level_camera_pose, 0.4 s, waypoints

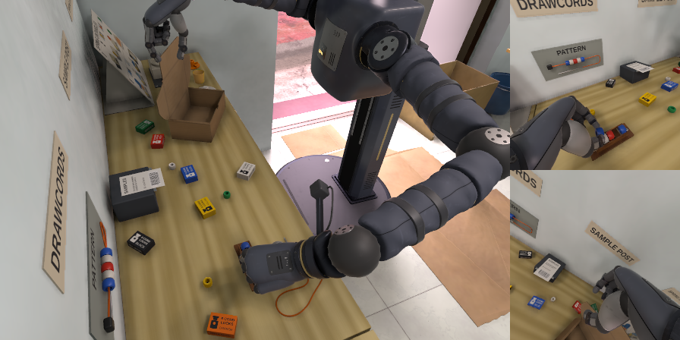R -195 327 738, 0 100 0, -95 0 -30, 21, tips 15 22 124, 15 72 125, 6 44 75, -10 40 66, -21 39 59. L 5 562 350, -20 86 47, 97 9 25, 5, tips 16 -31 124, 16 -58 125, 7 -45 63, -10 -43 56, -22 -42 51. Base. Camera 628, 1 68 73, 100 -1 0
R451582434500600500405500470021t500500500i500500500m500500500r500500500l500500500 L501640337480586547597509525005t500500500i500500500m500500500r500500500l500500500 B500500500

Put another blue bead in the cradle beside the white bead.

Rr500500499 L502645335479582553593500536000t501490497i502510497
